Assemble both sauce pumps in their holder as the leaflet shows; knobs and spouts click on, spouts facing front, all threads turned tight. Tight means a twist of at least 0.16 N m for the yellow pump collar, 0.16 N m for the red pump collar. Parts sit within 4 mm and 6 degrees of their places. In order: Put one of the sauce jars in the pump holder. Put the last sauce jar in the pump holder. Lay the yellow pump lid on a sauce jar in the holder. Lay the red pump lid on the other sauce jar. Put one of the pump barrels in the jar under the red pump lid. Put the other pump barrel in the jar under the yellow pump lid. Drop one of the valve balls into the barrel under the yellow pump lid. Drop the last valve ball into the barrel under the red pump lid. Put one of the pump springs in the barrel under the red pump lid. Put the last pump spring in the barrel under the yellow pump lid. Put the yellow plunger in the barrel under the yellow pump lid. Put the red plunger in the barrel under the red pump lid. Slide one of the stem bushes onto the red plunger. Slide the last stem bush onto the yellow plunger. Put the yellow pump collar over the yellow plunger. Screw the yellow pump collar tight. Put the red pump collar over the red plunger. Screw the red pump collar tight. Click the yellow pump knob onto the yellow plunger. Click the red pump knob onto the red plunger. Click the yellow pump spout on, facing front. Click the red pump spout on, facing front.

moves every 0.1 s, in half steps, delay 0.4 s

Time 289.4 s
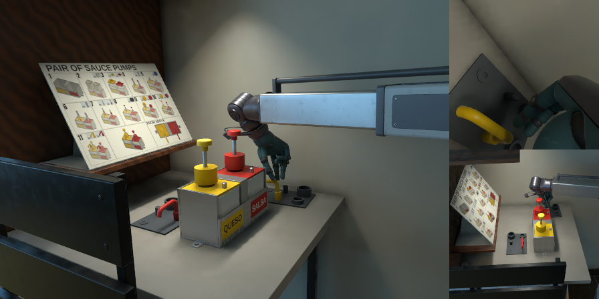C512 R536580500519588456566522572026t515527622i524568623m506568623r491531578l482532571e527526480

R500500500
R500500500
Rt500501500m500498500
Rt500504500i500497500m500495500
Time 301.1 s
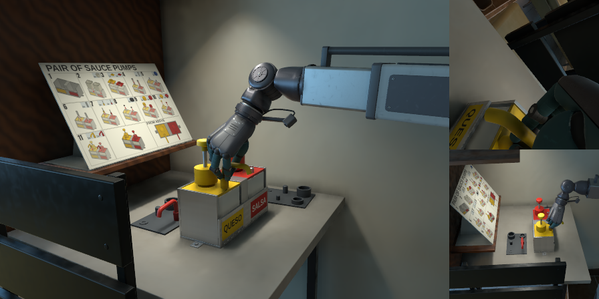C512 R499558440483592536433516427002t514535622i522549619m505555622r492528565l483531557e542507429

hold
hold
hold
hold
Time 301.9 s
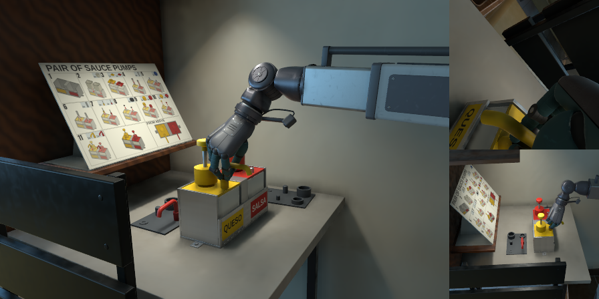C512 R499558440485592536430516430002t515535622i522549619m506556622r492528565l483531557e542507428

R498516502
R498518502500502498500
Rt502515494m500494497
hold
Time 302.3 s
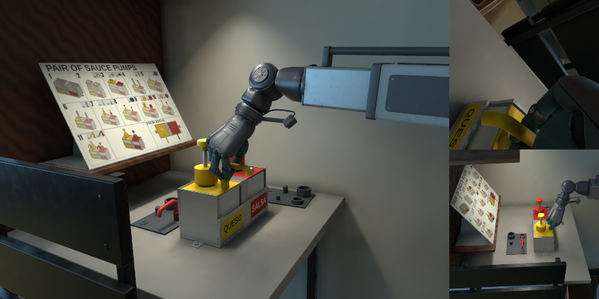C512 R499558440484592536429515431002t514535622i522548619m506555622r492528565l483531557e543507428

hold
R500506502
R500498502
R500498502
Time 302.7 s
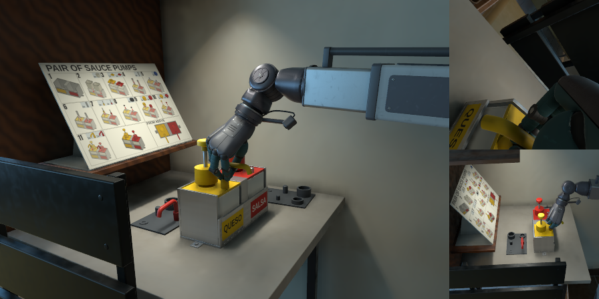C512 R499558440485592537428515432002t514534622i522548619m506555621r492528565l483531557e543508427

Rt501513496m499492497
hold
Rt500510497
hold
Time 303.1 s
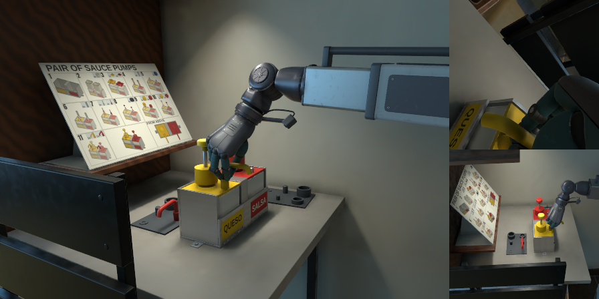C512 R499558441485592536429516432002t515536622i522549619m506556622r492528565l483531557e543507428

hold
Rt500512496m500490496
hold
hold
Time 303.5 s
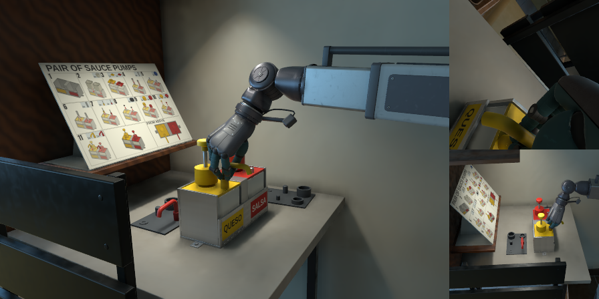C512 R499558441485592536429516432001t515536622i522549619m506556623r492528565l483531557e543507428

hold
hold
hold
hold
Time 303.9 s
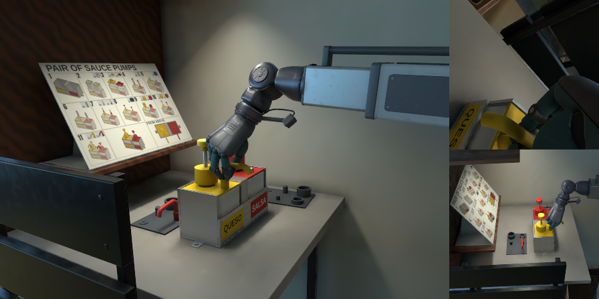C512 R499557441485592536429516432002t516536622i522549619m506556623r492528565l483531557e543507428

hold
hold
R500500502500502498500t499512496m499491496
Rt499505498m500496498r500500499l501500500
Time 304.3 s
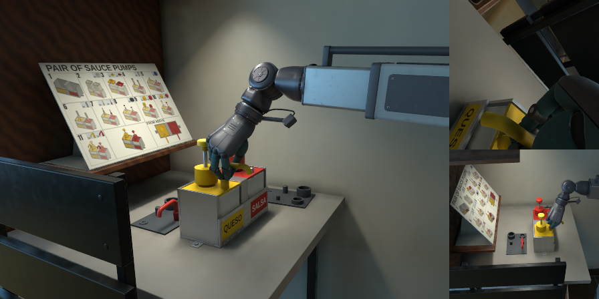C512 R499557441485592536429516432002t516536622i522549619m506556623r492528565l483531557e543507428

R498502502500502500500t500499500m501500500r500501500l499500500
Ri500501500m500501500r499500500l500500501
R498500502500502500500t500499500r500499500l500500501
R498498502i500502501m500501500r500499500l501500500
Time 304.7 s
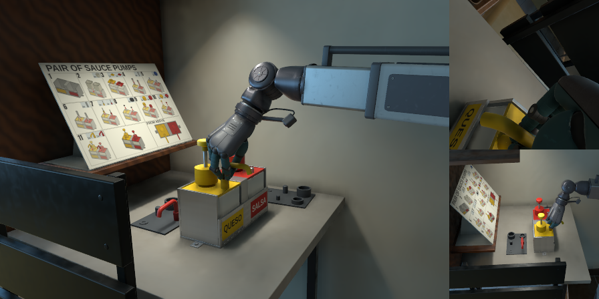C512 R499557441486592536428516432001t515536622i522549619m506556623r492528565l483531557e543507428

R500484502t500498500i500503501m500502500r500500499
R500468500t500495499i500507502m500506499r500501502l500500502
R500448500500498500500t500493500i501514503m500508500r500500503l500499505
R496430502t500493500i501514503m500508500r499502506l499500507
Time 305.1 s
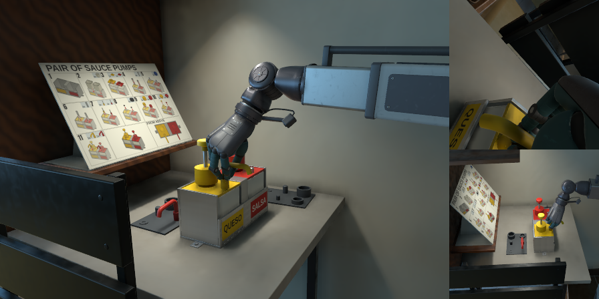C512 R499557441486592536427516433005t516534623i522550620m506558623r492528565l483531557e543507427

R483412512500514500500i501510501m500505500r499501506l500501509
R468406521502532502500t500499500i501505500r500501504l500501507
R449428534503552506500t500501500r500501503l500501504
R432456543505570506500r500501503l500501502
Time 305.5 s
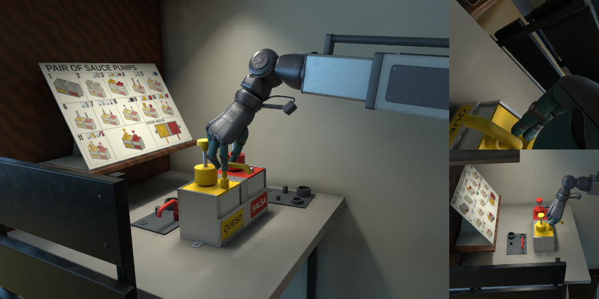C512 R499546441486592536428516433022t516527622i523563623m506566623r492529569l483531561e542497428

R423480548507578505500r500501503l500501502
R421496551509580505500r500501503l500501502
R423508550509580505500l500500503
R425520548509576505500
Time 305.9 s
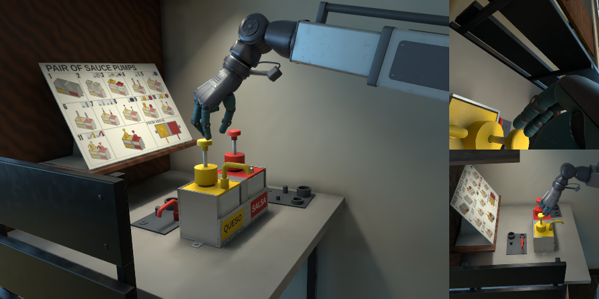C512 R489530448499591541408515464026t516526622i524568623m506568623r492530575l482532567e533484426

R430544546510570503500l500500502
R438566541510562501500
R457586529506544499500
R476598517504524500500
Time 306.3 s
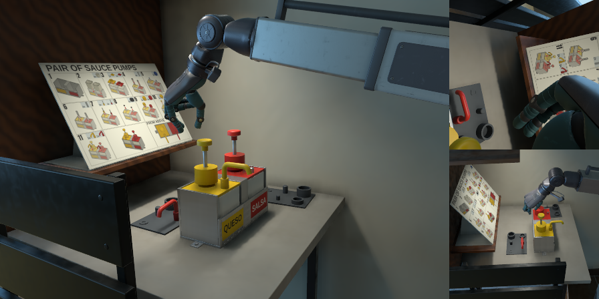C512 R476531457519590540402514516026t516527622i524568623m506568623r492531578l482532569e517484423

R491600507502510500500
R498598502
R500596500
R500590500
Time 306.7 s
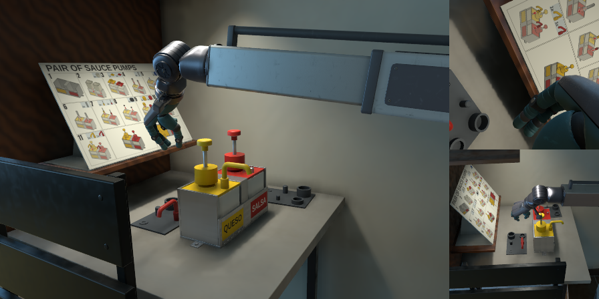C512 R464549465535588533417512555026t516527622i524568623m506568623r492531579l482532570e494501424

R500568500
R500544500
R500522500
hold
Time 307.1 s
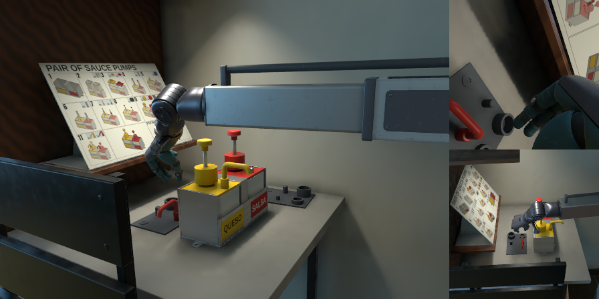C512 R464567465536587533418512556026t516527622i524568623m506568623r492531579l482532570e493515424

R500500502
hold
hold
hold
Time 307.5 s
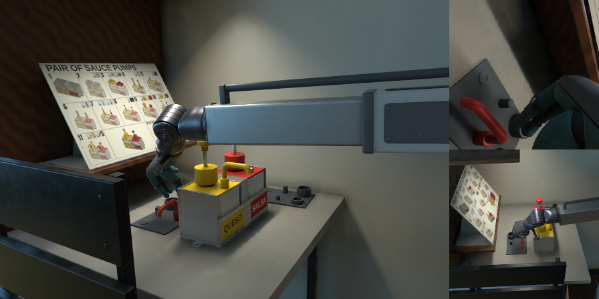C512 R464576465535587533418512556026t516527622i524568623m506568623r492531579l482532570e493524424

hold
R502498502
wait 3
R500522498506500497500
R500546496510500495500
R500554498508500495500
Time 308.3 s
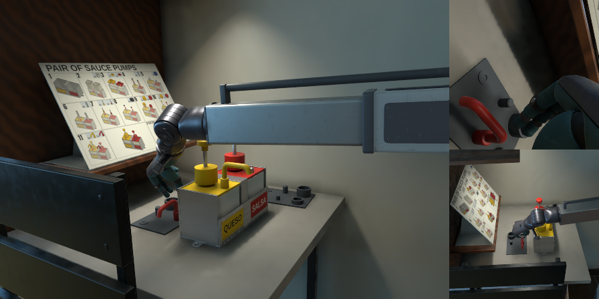C512 R465575465535587533418512556026t516527622i524568623m506568623r492531579l482532570e494524424

R500546500
R500528502
R500510502
hold
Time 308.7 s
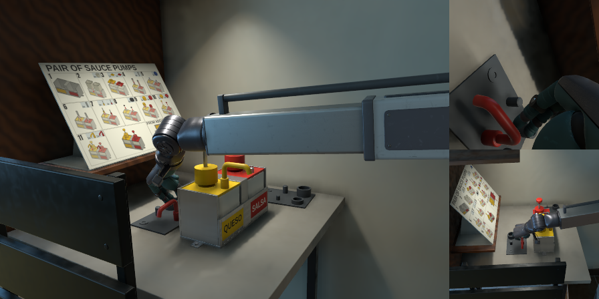C512 R465582464537585537418512556026t516527622i524568623m506568623r492531579l482532570e493529422

hold
Rt499503500i500499500m500498500
Rt499506500i500496500m500495500
Ri500496500m500495500
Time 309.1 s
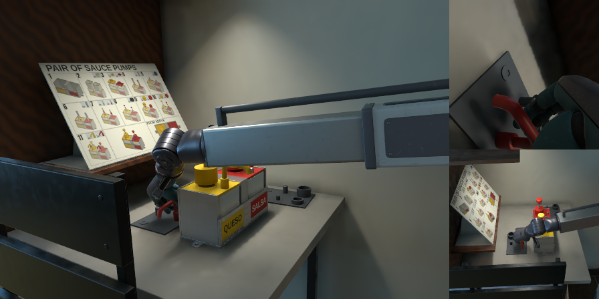C512 R465587464538585538418511556026t516527622i524568623m506568623r492531579l482532570e492535421

Rt500506500i500495500m500495500
Rt500505500i500495500m500495500
Rt500505500m500495500
Rt500505500i500496499m500495500
Rt500500499i500495499m500499500
Rt500500499
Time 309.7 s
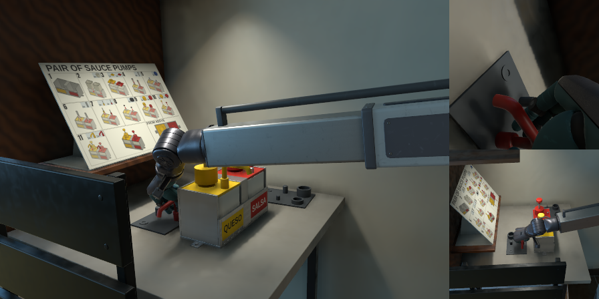C512 R465587464538585538418512556013t515534622i524563623m506562623r492531579l482532570e492535421

Ri499500500
Ri500498500
Ri500496499
Rt501505498i500498499m500496498r500500499
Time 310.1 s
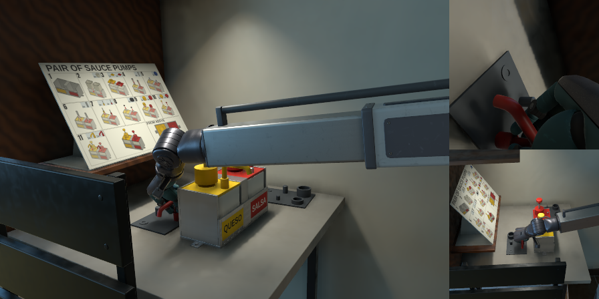C512 R465587464538585538418512556007t515536623i524558622m506559624r492531579l482532570e492535421

Rt501510496i499497499m500494497r500499496l501500497
R500498500t501514495i499496499m499492497l502499496
R500486500t501512496r500499496
R500472502m499492497r500499496l502499496
